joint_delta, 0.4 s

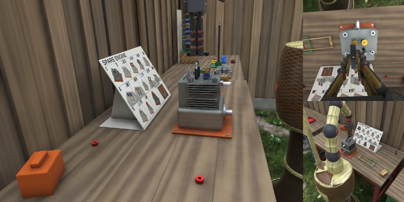R joints -27 9 32 93 -1 47 29, 512 247 273, 0 -1 -100, 2 100 -1, 15. Torso joints 271. Base. Camera 404 1088 381, 31 -89 -33, -95 -31 -7

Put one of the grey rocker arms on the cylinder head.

R495506504498507493491494 B500500500
